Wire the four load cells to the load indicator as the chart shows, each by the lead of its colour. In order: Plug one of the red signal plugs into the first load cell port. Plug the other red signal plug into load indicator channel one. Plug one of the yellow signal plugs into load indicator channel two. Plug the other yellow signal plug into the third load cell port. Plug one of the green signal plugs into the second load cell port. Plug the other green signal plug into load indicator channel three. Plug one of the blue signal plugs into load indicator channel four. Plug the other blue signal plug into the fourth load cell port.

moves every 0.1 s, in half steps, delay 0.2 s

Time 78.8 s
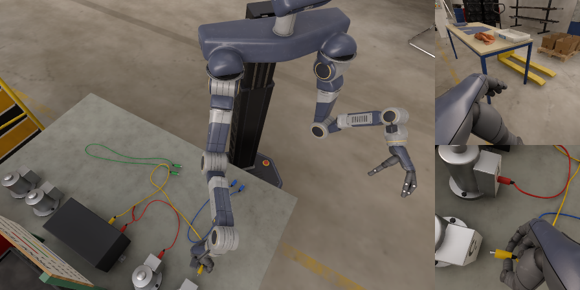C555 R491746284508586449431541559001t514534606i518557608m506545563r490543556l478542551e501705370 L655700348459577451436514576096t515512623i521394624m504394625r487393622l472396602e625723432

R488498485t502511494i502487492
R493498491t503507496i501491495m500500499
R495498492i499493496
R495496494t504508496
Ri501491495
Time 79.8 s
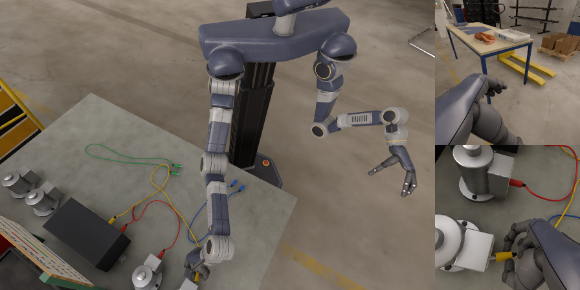C555 R488745280508586449431542559001t511535606i520556608m506545563r490543556l478542551e500701366 L655700349459577451436514576096t515512623i521394624m504394625r487393622l472396602e625723432

Ri503483488
hold
hold
hold
hold
hold
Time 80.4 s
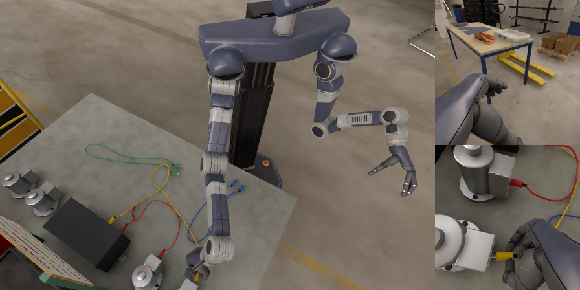C555 R488745279508586449431541559000t511535606i519556607m506545563r490543556l478542551e500701366 L655700348459577451436514576096t515512623i521394624m504394625r487393622l472396602e625723432

R503498506
R505498512
R508500517t507516491i503484490
R508500517500502500500t506511494i502488493m500500499r500501499l500500499
Rt505507496i501492495
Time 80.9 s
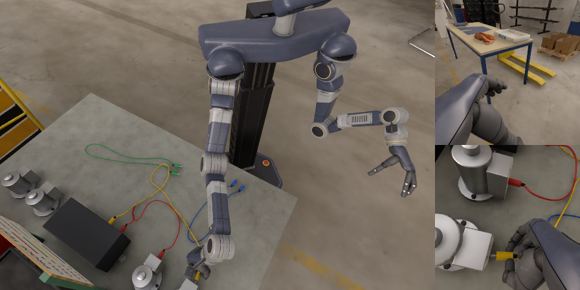C555 R489745281508586449431542559000t511535606i519556607m506545563r490543556l478542551e501702368 L655700348459577451436514576096t515512623i521394624m504394625r487393622l472396602e625723432

Ri500492496
Rt504508496
Ri502491495m500500501r500500501l500500501
hold
hold
